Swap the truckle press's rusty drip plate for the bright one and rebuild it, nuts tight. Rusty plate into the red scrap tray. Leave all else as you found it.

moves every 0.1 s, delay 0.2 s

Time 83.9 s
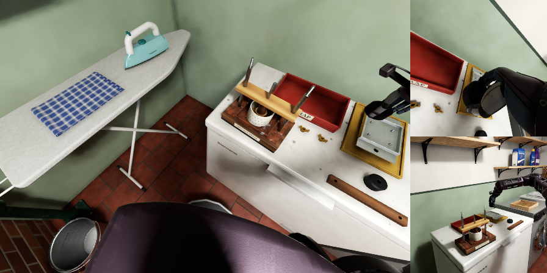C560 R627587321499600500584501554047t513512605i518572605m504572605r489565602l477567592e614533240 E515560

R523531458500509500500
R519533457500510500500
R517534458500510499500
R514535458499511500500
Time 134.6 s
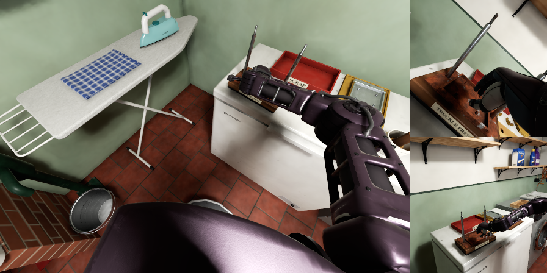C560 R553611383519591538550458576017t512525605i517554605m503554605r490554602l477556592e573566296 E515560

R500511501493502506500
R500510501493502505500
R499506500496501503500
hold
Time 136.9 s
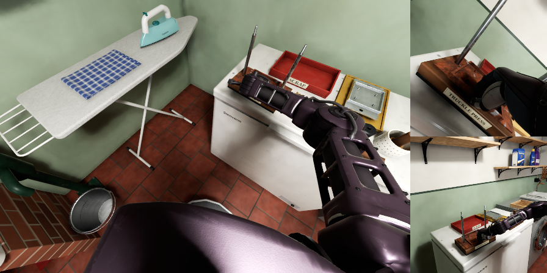C560 R553623383512595527555471578010t512529604i517552605m503551605r490551602l477553592e569571297 E515560

Rt500503500i500495500m500495500r500495500l500495500
Rt501506498i500496499m500498499r500496500l500496500
Rt503523489i499489495m501494496r500496498
Rt506536477i499481490m501490494r501494497
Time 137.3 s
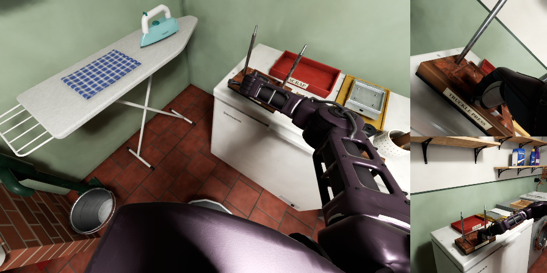C560 R553623384513595527555470578004t513531605i518549606m503547606r490546603l477547592e569571296 E515560

Rt506538473i499479489m501489494r501493497
Rt506537474i499479488m500488494r501493497
Rt505536475i499478488l500499500
R500500500502500498500r501492496
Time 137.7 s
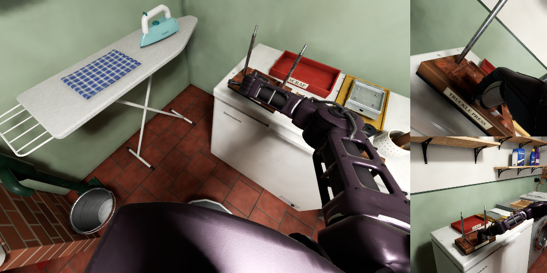C560 R553623383513595527555470578000t514535603i517547605m504546605r489545603l476544592e569571296 E515560

R499501499506499494500
R499501498510498491500
R498501497512497489500
R498502497513497489500e500507497
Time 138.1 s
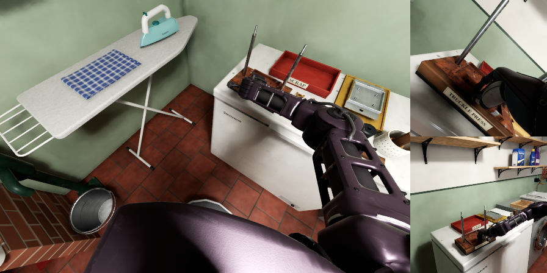C560 R553623383517593532552464577000t513535603i518547605m500546605r489545603l476544592e569571296 E515560

R499502498513497489500
R499500498513498490500t504534477i498476487m504487493
R499499498513498490500
R499497498513497490500
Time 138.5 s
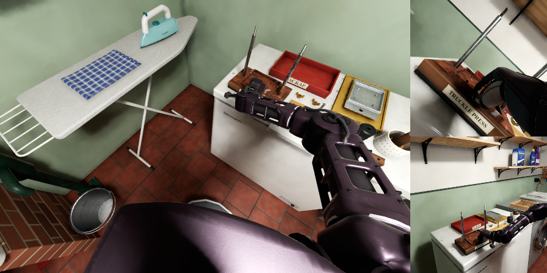C560 R553624383528583548542444572000t514536603i518549606m500546605r489545603l476544592e570574295 E515560

R499496498513497490500
R499495499514498490500t502534477i499474486r502491496
R499494499515498490500
R499494499512498492500e496512495
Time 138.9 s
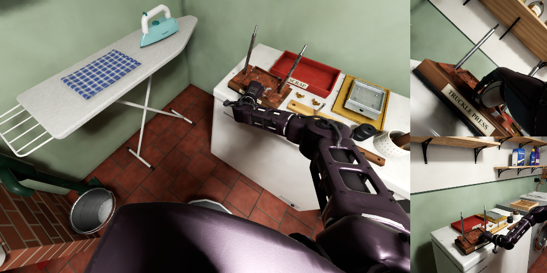C560 R553623382535570562532429563000t514536603i517550606m500546605r489545603l476543592e569578293 E515560

hold
hold
Rt501534477i499473485m504486491
hold
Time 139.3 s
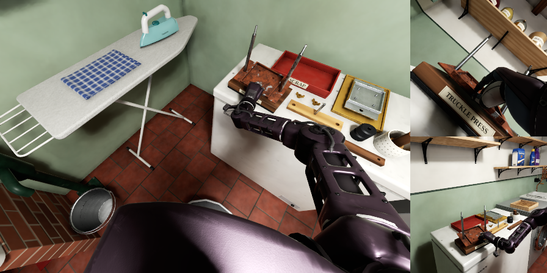C560 R553622382539560570525420554000t514535603i517550606m500546606r489544603l476543592e568582292 E515560

hold
Rt500533478
hold
hold
R499499500
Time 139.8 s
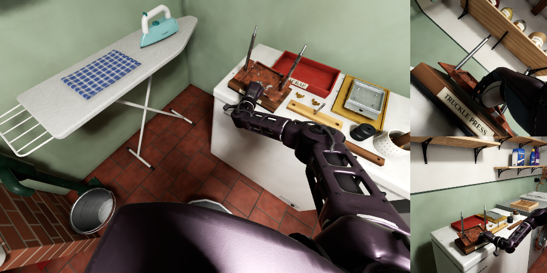C560 R553621383539559570525420554000t515536603i518551606m502546606r489545603l476543592e568582292 E515560

R499496500t499532479r502491495e498496500
R499489500e498490500
R499481500e498483500
R499473499e500478500
R499467499e502473501
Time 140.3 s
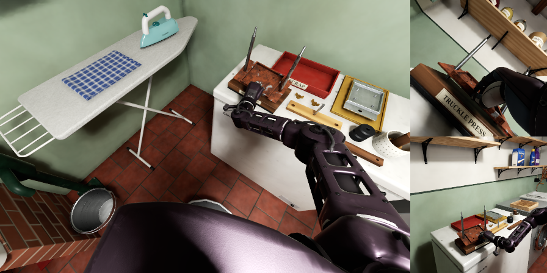C560 R553622382539560570525420555000t515535603i518550606m502546606r490544603l476543592e568582292 E515560

R499468499t497534479m502487492r501492496e501474501
R499470499e500475501
R499473499e499477500
R499475499t498534478m504486491e498478500
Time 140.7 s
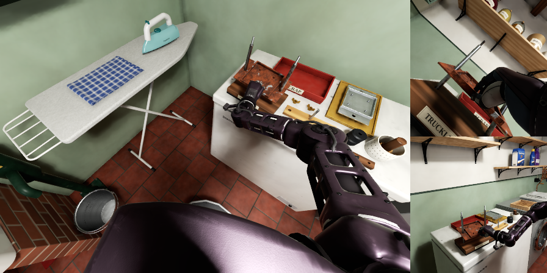C560 R553620382539560570525420555001t515535603i518550606m502546606r490544603l476543592e568581292 E515560

R499475499e498477500
R499473499e499476501
R499475499e499477501
R499474499e500478500
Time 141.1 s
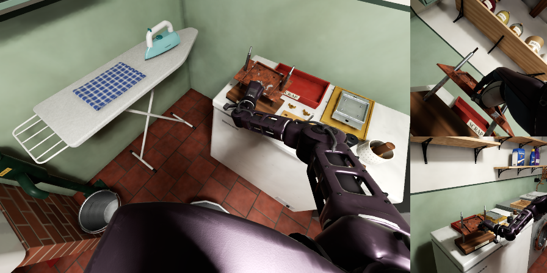C560 R553621382539560570525420555001t514534603i518550606m501546605r490544603l476543592e568580291 E515560

R499473499e500477500
R499474498t497534478e499478500
R499475498e498477500
R499474499e499476501
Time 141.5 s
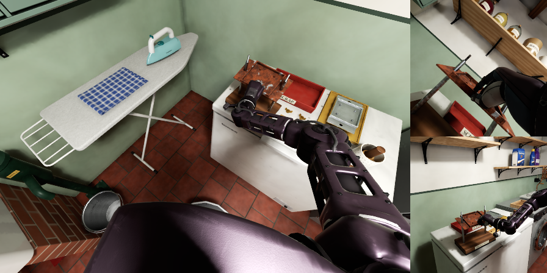C560 R553620382539560570525420555001t514534603i518550606m501546605r490544603l476543592e569581291 E515560

R498474499e499477501
R499478499m503485490e498480500
R499484499e495483500
R498491498
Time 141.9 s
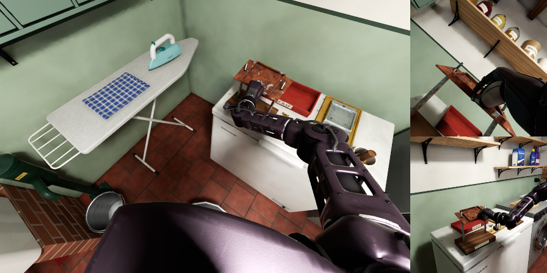C560 R553620382539560570525420554001t514534603i518550606m501546605r490544603l476543592e569581292 E515560

R498497498m501487492
R498499499501500498500m500488493
hold
Rm502486490
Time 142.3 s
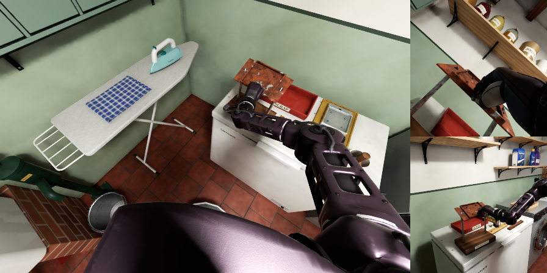C560 R553622382539559570524420554000t513535603i518549606m503546605r490544602l476543592e568582292 E515560

Rm503485490
hold
Rm500488493
hold
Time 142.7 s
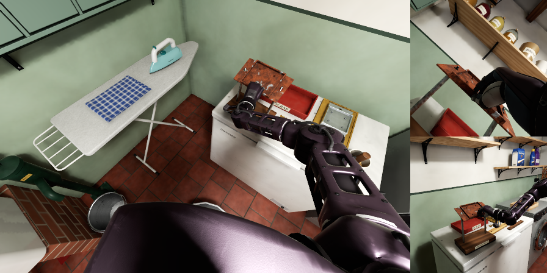C560 R553622382540559571524419554000t513535603i518549605m504546605r490544602l476543592e567582292 E515560

hold
hold
R498491498
R498483498e507500496
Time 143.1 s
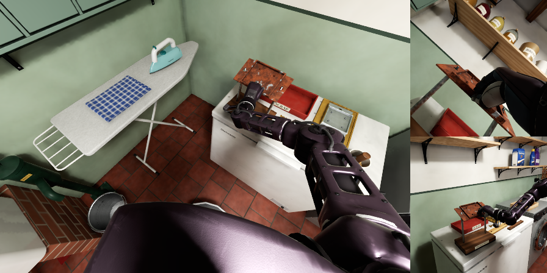C560 R553622382540559571524419554000t513535603i518549606m504546605r490544602l476543592e567582292 E515560

R499478499e509501495
R499479498e509502494
R499476499501500500500e509501495
R501473499500501500500e509500495
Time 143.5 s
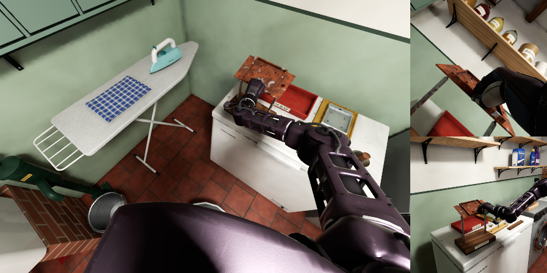C560 R553616382540559570524419554000t513535603i518549606m504546605r490544603l476543592e570582290 E515560

R507468499499502501500e512499494
R515463498499503502500e516498492
R523462497499503502500e518496491
R527464497498504502500
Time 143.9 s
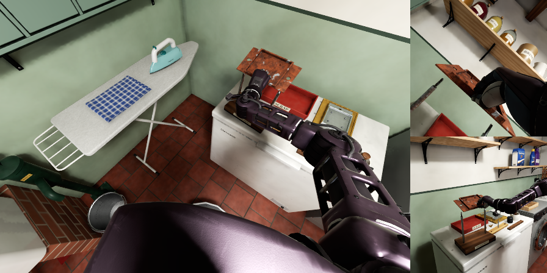C560 R555606382540561569526421555000t513535603i518549606m504546606r490544603l476543592e574582288 E515560

R529465497497504502500t498533479r501491495
R529466497497504503500
R529466497498503503500
R528466497498504502500
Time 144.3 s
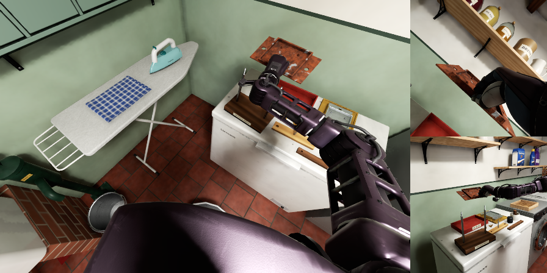C560 R567592382541566564533424557000t513535603i518549605m504546606r489544602l476543592e581579285 E515560

R528465497498504502500e516477497
R528465497497504502500
R529465497497504503500
R529467497497504503500
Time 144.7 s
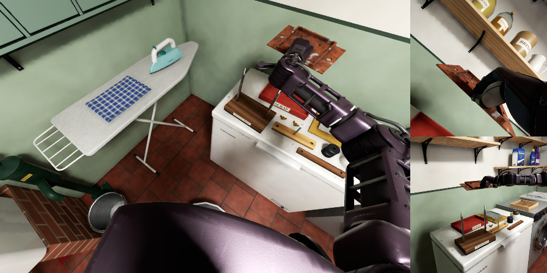C560 R579579381541570559539429558000t513535603i518549606m504546605r489544602l476543592e588571284 E515560

R525472498498504502500
R518478498498503501500
R509487498
R502493498
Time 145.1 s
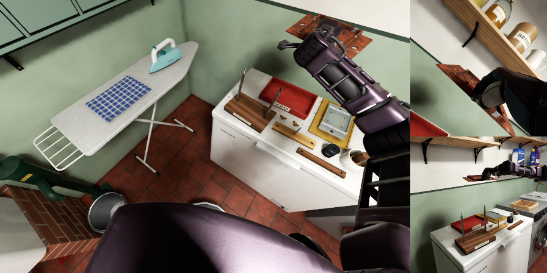C560 R590568380540575553545433559000t513535603i518549606m504546605r489544602l476543592e592563283 E515560

hold
hold
hold
hold
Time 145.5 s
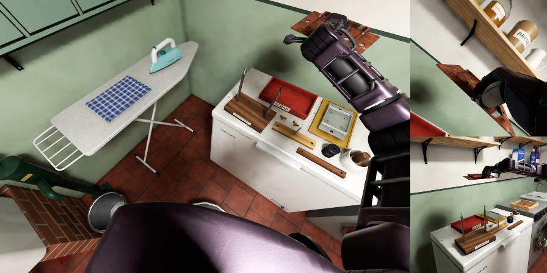C560 R592566380540575552546434560000t513535603i518549606m504546605r489544602l476543592e593561282 E515560

B502495503
Rt499533480i498473485m500487492r502490495 B505486507
B508475513
B511466518
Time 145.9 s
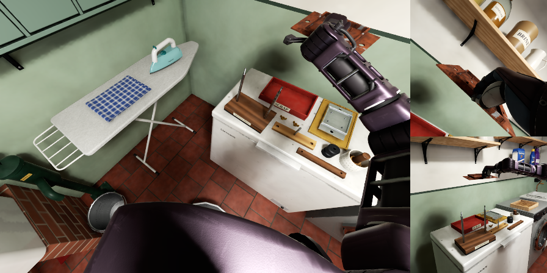C560 R592566380540575552546434560000t513535603i518549606m504546605r489544602l476543592e594561282 E515560

B515457523
B517451526
B519446529
B521442532
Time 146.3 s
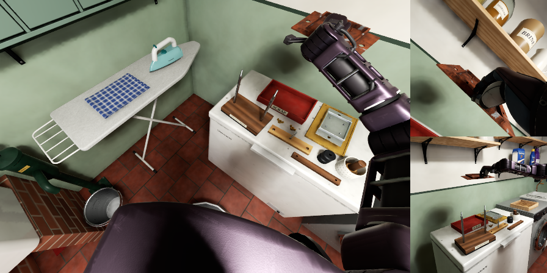C560 R592566380540575552546434560000t513534603i518549606m504546605r489543602l476543592e591561282 E515560

B521440532
B521440532
B520443531
B519447529
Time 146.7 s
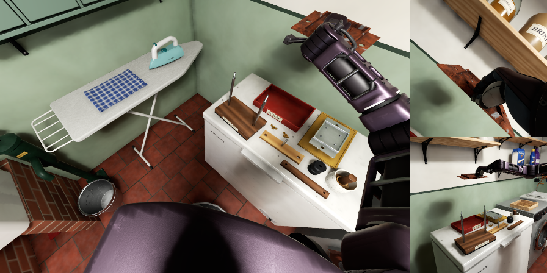C560 R592566380540575552546434560000t513534603i518549605m504546605r489543602l476543592e591561281 E515560

B516452525
R495497499 B514459521
B511468517
B508478512
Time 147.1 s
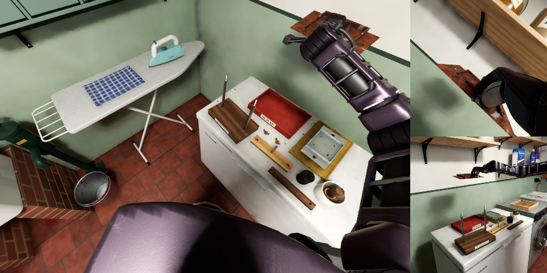C560 R591566380540575552546434560000t513534603i518549606m504546605r489543602l476543592e592561282 E515560

B504488507
hold
hold
hold
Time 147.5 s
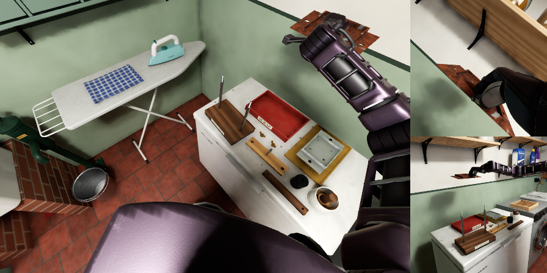C560 R591566380540575552546434560000t513534603i518549606m504546605r489543602l476543592e591561282 E515560

hold
Rt499534479i498473484r503490495
hold
hold
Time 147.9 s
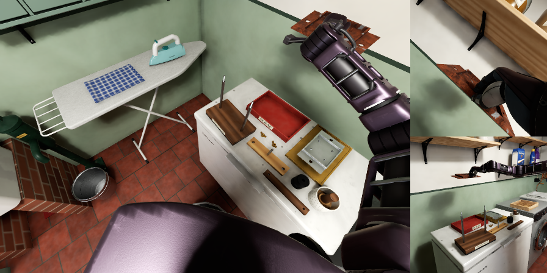C560 R592566380540575552546434560000t513534603i518549606m504546605r489543602l476543592e593561282 E515560

Rr501492495
hold
hold
Rr500493496
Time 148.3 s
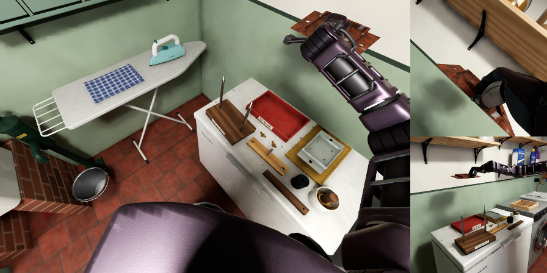C560 R592566380540575552546434560000t513534603i518549605m504546605r491544602l476543592e593561282 E515560

R499501498e500503500
R498506498e500508500
R498513498e500515500
R498519499e500519500
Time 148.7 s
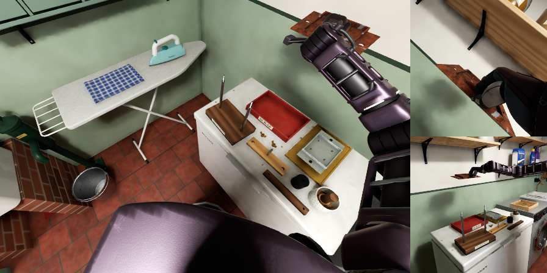C560 R592567380540575552546434560000t513534603i518549605m504546605r490544602l476543592e593561282 E515560

R498522499e500522500
R498523499e500524500
R498523498e500525500
R498520498e500522500
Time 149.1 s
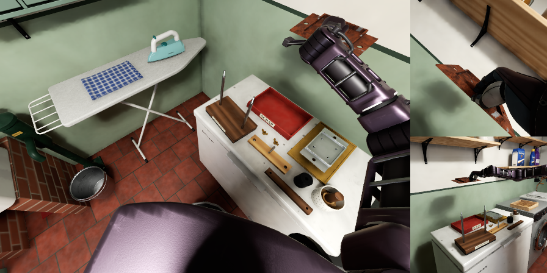C560 R592568380540575552546434560000t513534603i518549605m504546605r490544602l476543592e593561282 E515560

R498517498e500520500
R498516499e500519500
R498516499e500519500
R498516499e500519500
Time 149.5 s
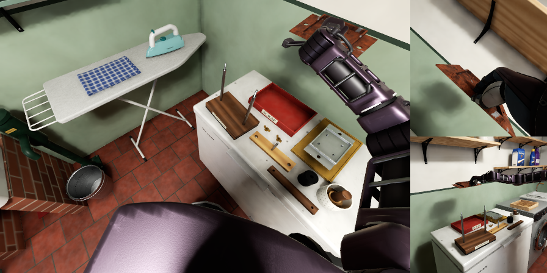C560 R592568380540575552546434560000t513534603i518549605m504546605r490544602l476543592e593561282 E515560

R498517498e500519500
R498515498e500518500
R498515498e500517500
R498514499e500516500
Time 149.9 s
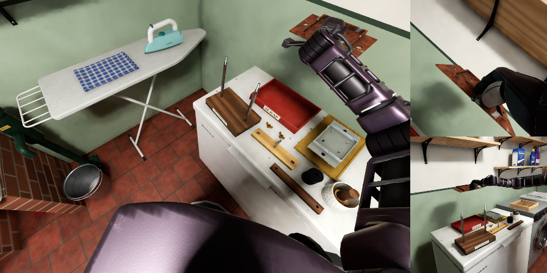C560 R592569380540575552546434560000t513534603i518549605m504546605r490544602l476543592e593562282 E515560

R498513499e500516501
R498515499e500519501
R498519498e500522500
R498519498e500520500
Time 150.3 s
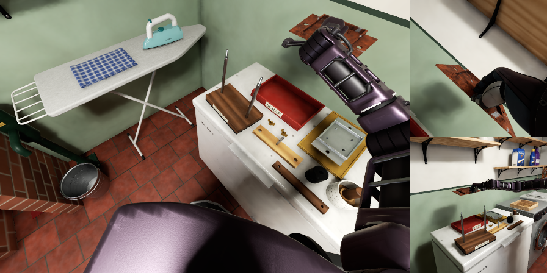C560 R592568380540575552546434560000t513534603i518549605m504546605r490544602l476543592e593561282 E515560

R498516498e500518500
R498514499e500517500
R498513499e500517500
R498510499e500514501
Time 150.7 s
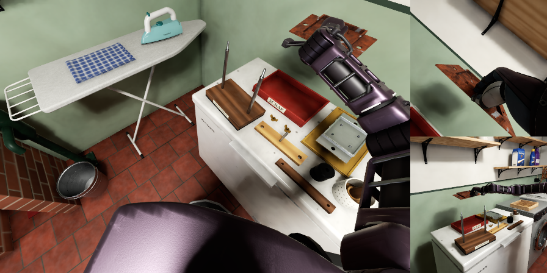C560 R592568380540575552546434560000t513534603i518549605m504546605r490544602l476543592e593562282 E515560

Re501509501
hold
hold
hold
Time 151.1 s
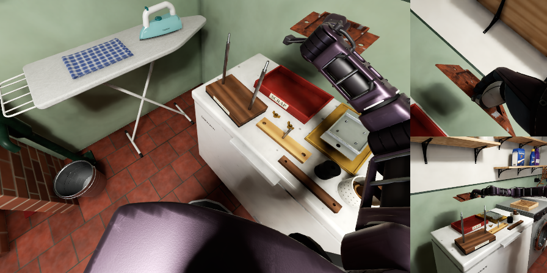C560 R592566380540575552546434560000t513534603i518549605m504546605r490544602l476543592e593560282 E515560

hold
hold
R501508500
R503518501
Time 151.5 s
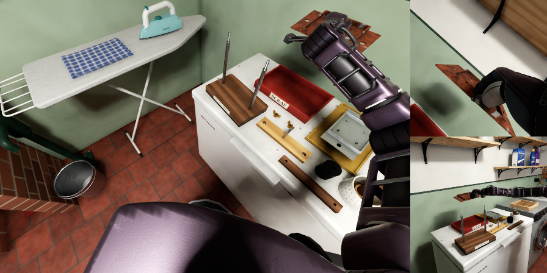C560 R592565380540575552546434560000t513534603i518549605m504546605r490544602l476543592e593561283 E515560

R506529503
R508533504
R507536503
R506536502
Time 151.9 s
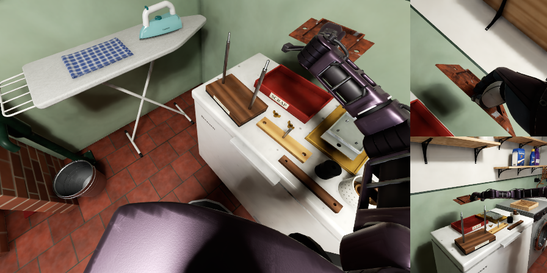C560 R594574382540575552546434560000t513534603i518549605m504546605r490544602l476543592e593564282 E515560

R502536500e495515498
R499537499e495513498
R494537496e493517499
R490537494e493519497
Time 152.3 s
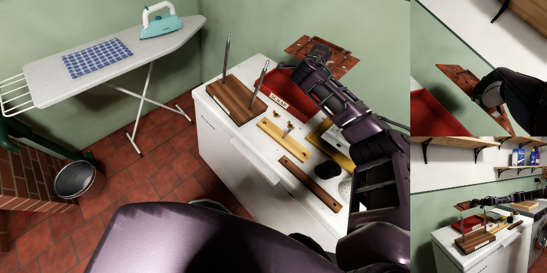C560 R597590383540575552546434560000t513534603i518549605m504546605r490544602l476543592e591571281 E515560

R487534493
R488533494500500500500
R492527496497500503500
R497520499494500507500
